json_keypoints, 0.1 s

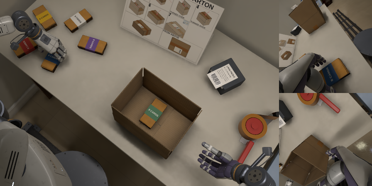R 555 -327 247, -20 96 -21, 5 -20 -98, 96, tips 15 -12 123, 21 105 125, 4 106 126, -13 107 122, -28 104 102. L 375 436 47, -5 9 -99, -42 90 10, 86, tips 15 4 124, 21 -97 125, 4 -97 125, -13 -98 122, -27 -94 107. Base. Camera 273 -303 1317, 22 25 -94, 76 -65 0
{"right": {"points": [579.1, -441.5, 271.8, 551.9, -315.1, 303.9, 557.2, -338.4, 190.3], "thumb": [14.8, -12.3, 122.7], "index": [21.3, 104.5, 124.6], "middle": [4.0, 105.9, 125.5], "ring": [-12.6, 106.8, 121.7], "little": [-27.7, 104.1, 102.4]}, "left": {"points": [380.9, 424.5, 166.7, 352.8, 483.2, 52.8, 397.7, 388.0, 41.9], "thumb": [15.2, 3.8, 124.5], "index": [20.9, -97.2, 125.4], "middle": [3.8, -96.9, 125.2], "ring": [-12.9, -97.7, 121.6], "little": [-26.7, -94.4, 107.1]}, "base": [0.0, 0.0, 0.000]}

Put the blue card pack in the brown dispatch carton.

{"right": {"points": [579.2, -441.4, 271.8, 551.9, -315.0, 303.9, 557.3, -338.3, 190.3], "thumb": [15.2, -12.4, 123.0], "index": [21.3, 105.8, 124.5], "middle": [4.1, 106.2, 125.5], "ring": [-12.5, 107.0, 121.6], "little": [-27.7, 103.8, 102.6]}, "left": {"points": [380.7, 423.1, 142.1, 355.6, 475.6, 27.4, 394.8, 392.7, 18.0], "thumb": [15.2, -5.2, 124.4], "index": [20.9, -88.2, 125.5], "middle": [3.8, -87.9, 125.2], "ring": [-12.8, -88.7, 121.6], "little": [-27.7, -88.4, 109.1]}, "base": [0.0, -0.1, 0.000]}
